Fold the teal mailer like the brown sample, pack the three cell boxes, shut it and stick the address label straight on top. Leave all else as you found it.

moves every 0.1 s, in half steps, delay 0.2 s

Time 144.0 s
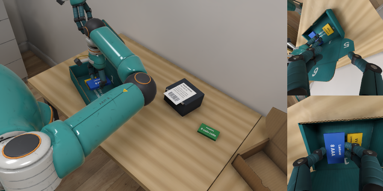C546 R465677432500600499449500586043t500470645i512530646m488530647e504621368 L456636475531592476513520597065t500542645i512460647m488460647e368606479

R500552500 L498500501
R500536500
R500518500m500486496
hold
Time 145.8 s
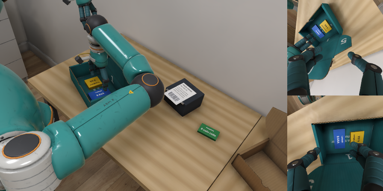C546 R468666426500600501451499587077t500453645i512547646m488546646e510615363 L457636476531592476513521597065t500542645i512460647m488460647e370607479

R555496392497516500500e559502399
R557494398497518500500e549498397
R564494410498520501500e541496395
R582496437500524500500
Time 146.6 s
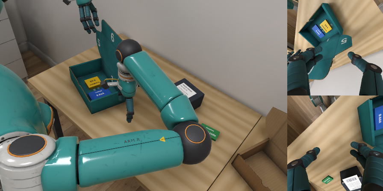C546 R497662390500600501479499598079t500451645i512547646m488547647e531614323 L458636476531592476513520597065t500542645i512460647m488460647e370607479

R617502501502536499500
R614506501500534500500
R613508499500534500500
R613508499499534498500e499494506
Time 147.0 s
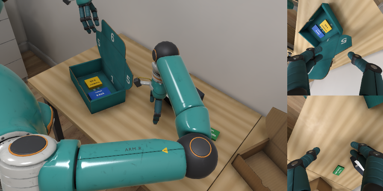C546 R522663390499600500505500600079t500451645i512547646m488547647e532613315 L458636476531592476513520597065t500542645i512460647m488460647e370607479

R611508500500534497500e498492514
R611506500502534499500
R611508500502534499500
R607508501500534500500
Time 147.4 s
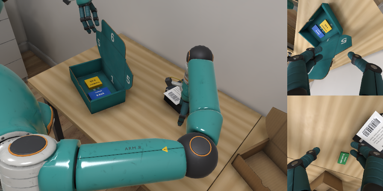C546 R550665390499600500533500594079t500451645i512547646m488547647e532613318 L458636476531592477513520597065t500542645i512460647m488460647e370607479

R600508502500532500500
R567506502500520497500
R527502502
hold
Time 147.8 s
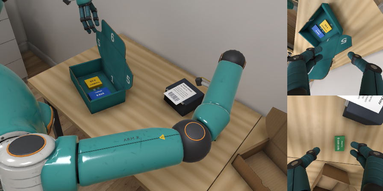C546 R570666390498600500553501585079t500451645i512547646m488548647e530613327 L458636476531592477513520597065t500542645i512460647m488460647e370607479

hold
hold
hold
hold
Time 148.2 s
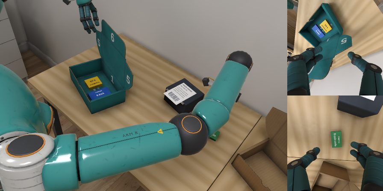C546 R573666390500600500555500583079t500451645i512547646m488548647e530613329 L458636476531592476513520597065t500542645i512460647m488460647e370607479

R498498501
hold
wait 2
R504536502t500505500i500495500m500495500
R508572504
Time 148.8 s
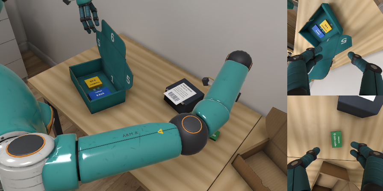C546 R573666390500600500555500583079t500451645i512547646m488548647e530613329 L458636476531592476513520597065t500542645i512460647m488460647e370607479

R508586504498498501500i500495500m500495500
R506572505t500503500i500495500m500495500
R502562503t500504500i500495500m500495500
R500552500i500497500m500497500
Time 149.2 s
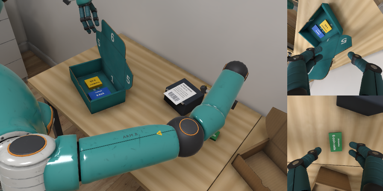C546 R574680391500600500555501584070t500456645i512543646m488543647e528620333 L458636476531592476513520597065t500542645i512460647m488460647e370607479

R500542500t500511499i500492500m500492500
R502530499t500503500i500497500m500497500
R500516500t500499500i500501500m500501500
R500508500
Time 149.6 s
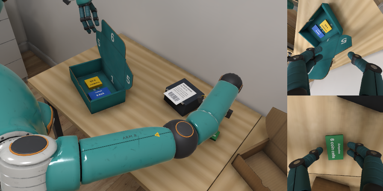C546 R574689391500600500554501584059t500461645i512538646m488538647e527624333 L458636476531592476513520597065t500542645i512460647m488460647e370607479

Rt500497500i500504500
Rt500497501m500505501
Rt500503501i500497501m500497501
R499504498t500504501i500496501m500496501
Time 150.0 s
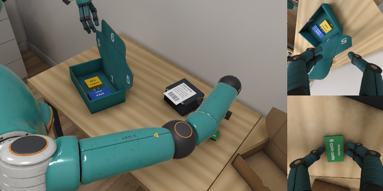C546 R575691392500600500554500584057t500462645i512537646m488535646e527625334 L457636476531592476513520597065t500542645i512460647m488460647e370607479

R500502500t500505500i500495500
R500502500t500505500i500495500m500495500
Rt500506500i500495500m500495500
Rt500505500i500495500m500495500
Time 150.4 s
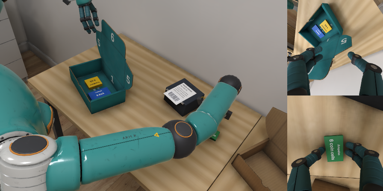C546 R575690392500600500554500584051t500466646i512534647m488534647e527625334 L457636476531592476513520597065t500542645i512460647m488460647e370607479

Rt500506500i500495500m500495500
Rt500503500i500495500m500494500
Ri500499500m500499500
Rt500508498i500495499m500495499
Rt500515495i500490497m500491497
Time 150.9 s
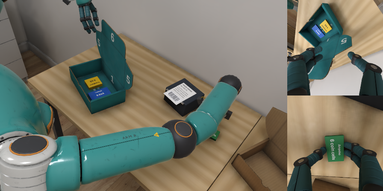C546 R575690392500600500554500584043t500469646i512530647m488530647e527625334 L457636476531592476513520597065t500542645i512460647m488460647e370607479

Rt500518494i500487496m500487496
R497500500m500487497
R497496500i500486497m500486497
R500486500
R500470500
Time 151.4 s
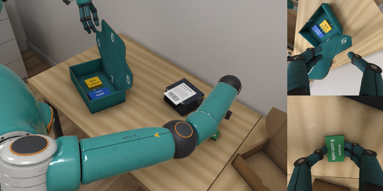C546 R574690392500600500554500584041t500472645i512529646m488530646e527625334 L458636476531592476513520597065t500542645i512460647m488460647e370607479

R500458500e505472494
R500452500
R500452500
R498472501
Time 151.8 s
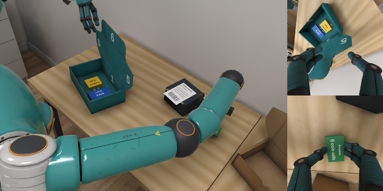C546 R575682392500600500554500584041t500472645i512529647m488529646e528620333 L458636476531592476513520597065t500542645i512460647m488460647e370607479

R500490500
hold
hold
R474468500500492500500
R449438499500486500500
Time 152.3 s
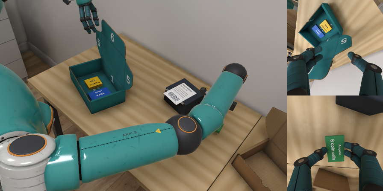C546 R574679392500600500554500584041t500472645i512529647m488529646e528618333 L458636476531592476513520597065t500542645i512460647m488460647e370607479

R434428496500482500500
R424442496500478500500
R408462498500472500500
R392482497498468501500e506490462
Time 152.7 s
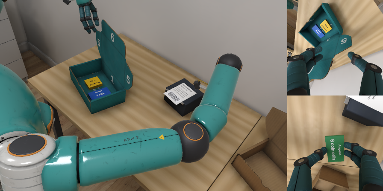C546 R565668391500600500547500588041t500472645i512529647m488529646e531615325 L458636476531592476513520597065t500542645i512460647m488460647e370607479

R382494498498464501500
R378496498500464500500
R375498498498464501500
R376498500500464503500
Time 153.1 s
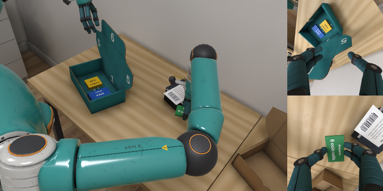C546 R544663390501600500526500597041t500472645i512529647m488529646e532612316 L458636476531592476513521597065t500542645i512460647m488460647e370607479

R376500500500462503500
R378502498498464501500e497500522
R377502501498464501500
R380500504500464503500
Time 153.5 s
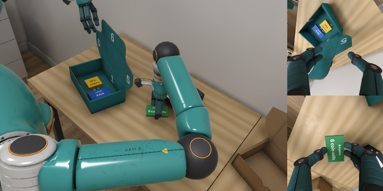C546 R517663389500600500499500600041t500472645i512529647m488529646e532614316 L458636476531592476513520597065t500542645i512460647m488460647e370607479

R390502521501468502500
R408502541500474500500
R424502569498478501500
R440502589500482503500
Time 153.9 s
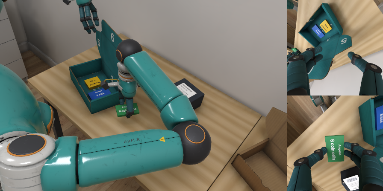C546 R492663390500600500474500596041t500472645i512529647m488529646e530614326 L458636476531592476513520597065t500542645i512460647m488460647e370607479

R447504601501486502500
R450504602500486500500
R450504602500486500500
R451506601503486500500
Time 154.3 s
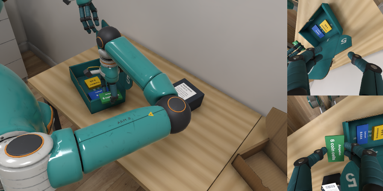C546 R477663408500600499460501592041t500472645i512529647m488529646e521615348 L458636476531592477513520597065t500542645i512460647m488460647e370607479

R458516586503488500500e440494566
R467528566503490500500
R484550538
R495568514
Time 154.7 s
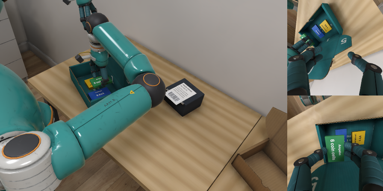C546 R467665428500600499451501587041t500472645i512529647m488529646e507614365 L457636476531592476513520597065t500542645i512460647m488460647e370607479

R501574502500500500500
R501568502
R501554502
R500536500
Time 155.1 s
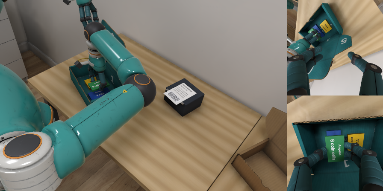C546 R464678433500600499449500586041t500472645i512529647m488529646e503621369 L458636476531592476513520597065t500542645i512460647m488460647e370607479

R502518499
hold
R500500500
hold
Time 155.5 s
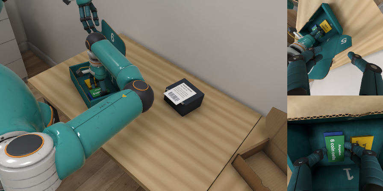C546 R464687433500600500449500586041t500472645i512529646m488529646e503626368 L458636476531592476513520597065t500542645i512460647m488460647e370607479

Rt500512497i500489497m500490498 Lt500496500i500504500m500504500
R500498500t500504499i500496499m500497499 Lt500495500i500505500m500505500
Rt500499500i500501500m500501500 Lt500495500i500505500m500505500
R500496500t500498500i500502500m500502500 Li500502500m500502500
R500490500t500497500i500503500m500503500 Lt500490499i500507499m500507499
R500458500t500496500i500504500m500504500 L502502499t500497500i500503500m500503500
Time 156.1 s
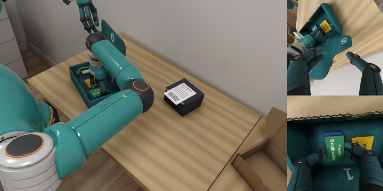C546 R464686433500600500449500586043t500470645i512530646m488530646e503626368 L458636476531592476513520597056t500537645i512464647m488464647e370607479

R499426498t500495500i500504500m500504500 Lt500491498i500508499m500508499
R502412496502498499500e510446500 L502502499t500503500i500498500m500498500
R504412492504492499500i500502500
R512420483510484500500
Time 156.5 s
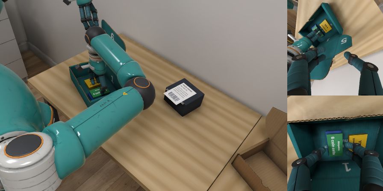C546 R464678433500600500449500586051t500466645i512534646m488534646e503621368 L458636476531592476513520597045t500531645i512469646m488469646e370607479

R520428474516476498500t500499500
R527438466519470495500
R529440462521466494500
R531440461522464496500
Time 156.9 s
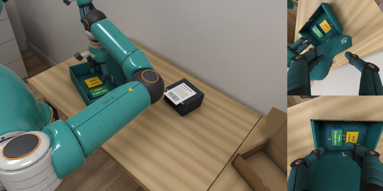C546 R467661430501600507440495580054t500464645i512535646m488535646e509612364 L458637476531592476513520597050t500534645i512466646m488466646e370607479

R531440461522464496500
R532442463522466496500
R532444463520466497500
R534450472518468497500
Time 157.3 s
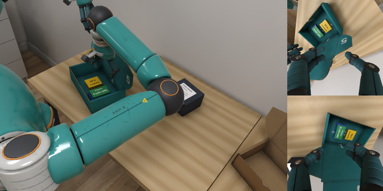C546 R473648422500597524421485560055t500463645i512535646m488535646e520608351 L458637476531592476513520597051t500534645i512466646m488466646e370607479

R539460485515474496500e523490444
R550482509510484497500
R556500527
R538510524500498500500
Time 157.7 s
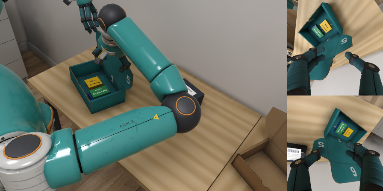C546 R481637417495593537409480538055t500463645i512535646m488535646e526606338 L458637476531592476513520597051t500534645i512466646m488466646e370607479

hold
hold
hold
R500500500
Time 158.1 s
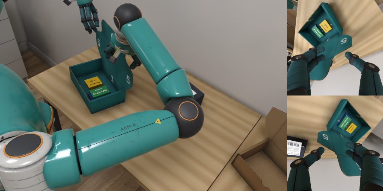C546 R489637421494592538408480534055t500463645i512535646m488535646e527607336 L458637476531592476513520597051t500534645i512466646m488466646e370607479

hold
R509508505t500502500i500498500m500498500 L508510504
R521522514t500507499i500495499m500495499 L522526509500502500500
R525538516t500503500i500498500m500498500 L525542509
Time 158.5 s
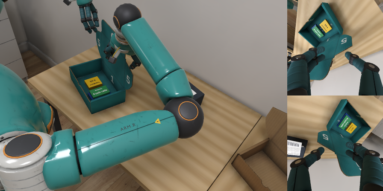C546 R489637421494592538408480534055t500463645i512535646m488535646e527607336 L458637476531592476513520597051t500534645i512466646m488466646e370607479

R516546511t500499500i500500501m500500501 L513548507
R504542505500508503500i500502501 L503542500500492500500
R496528501498522504500i500501500m500501500 L498526494500476503500
R491514502494536505500 L498512491499462508500
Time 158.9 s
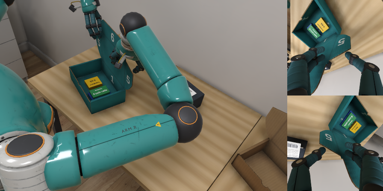C546 R492645424494592538408480535050t500466645i512533647m488533647e527611336 L462646478531592476513521597051t500534645i512466646m488466646e373610480

R490504503492546506500 L497504490497454510500
R487500503492550509500 L496500488496452511500
R483500501493550510500 L492498486494450512500t500501501
R480500503493550513500 L492498483493450513500
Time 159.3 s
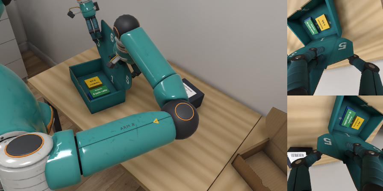C546 R491648424501594535423478560052t500464645i512534647m488534646e526612339 L461648476531594484484522596051t500535645i512466646m488466646e371610480

R478498504494552515500t500502500 L494500479491450512500
R472498509494544512500m500501501 L495500471493458510500t500499500m500499501
R463500514496528508500 L495500461493470508500
R459500522499514506500t500503500m500502501 L499500453495484504500m500497501
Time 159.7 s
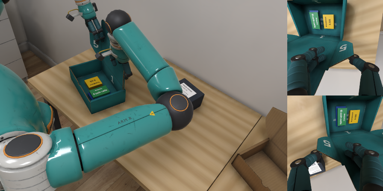C546 R487648424504596529452476584052t500464645i512534647m488532646e523611344 L459648472528596490450523583052t500536646i512466646m488468646e370608480

R458498530m500501500e476490538 L504500449t500498499m500500501
R468498527t500505500 L508500458t500494499i500503500m500504499
R482498516 L506500478t500489498i500506499m500508498
R495498506500500500500t500506500 Lt500486498i500508499m500510498
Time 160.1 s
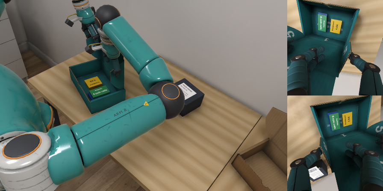C546 R479648429504596527461476589055t500462646i512534647m488534647e519610352 L459648463526596491441523577055t500539646i512466646m488466647e372608480

Lt500498500i500498501m500496501
Lm500493501
Lt500503501
R499490496t500502499i500495500m500495500 L497490502i500505500m500505500
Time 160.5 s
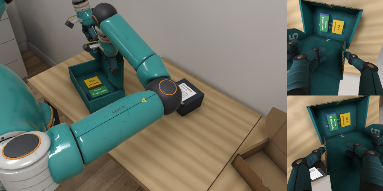C546 R477648430504596527461477589052t500465646i512534647m488534647e517609354 L460648461526596491441524577046t500534645i512470646m488471646e373608480

R499462483t500501499 L485460507t500499500i500505500m500505500
R501440472502504506500i500495500m500495500 L475440514499506496500t500499499i500505500m500505500
R509452465503512518500t500501500i500495500m500495500 L471450525499520483500t500497499i500501500m500501500
R518476464506522531500t500502500i500499500m500498500 L473478534500532470500t500493499i500503499m500503499
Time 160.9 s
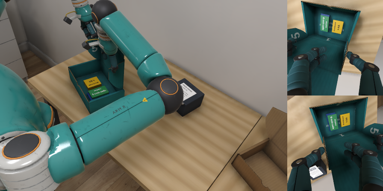C546 R477643428503596528461476589048t500465646i512530647m488531647e518608353 L458642463526596490442524577048t500537646i512471647m488472647e372607480

R526494462506530541500t500508499i500495499m500495499 L475496540498540461500t500492499i500505499m500505499
R528500461507532545500t500505500i500498500m500497500 L476502541498544458500t500499500i500501500m500501500
R528504461508534547500t500505500i500498500m500498500 L477504543498546458500t500496501i500501501m500501501
R529506462509534548500t500504499i500497499m500496499 L479506541500546457500t500496500i500503500m500502500
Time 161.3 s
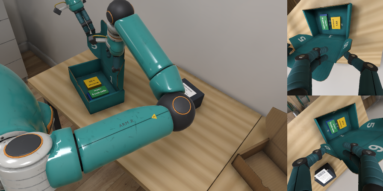C546 R481638420486593533484465593039t500470645i512526646m488526646e524610343 L453638469544588480469536588037t500530645i512475646m488475646e356602476

R530510467509534548500t500500501i500499500m500500499 L483508541500546454500t500499500i500501500m500500501e471488485
R528514474508534547500t500503500i500498500m500498500 L491512537500546454500t500498500i500499500
R527518482508534547500t500500501i500501501m500502501 L499518531500546457500m500499500
R525524490508534547500e498554428 L505524526500546457500i500499500
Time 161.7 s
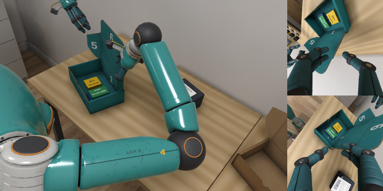C546 R487639413464582545522461589034t500473645i512524646m488524646e530622325 L449639478560570462512539591035t500528645i512476646m488475647e345598471

R527530499508534547500 L513530523499548456500
R526532505510534545500 L519534521499548456500
R526536508511534547500 L522534519500546457500
R525536509511532547500 L522534519500544457500
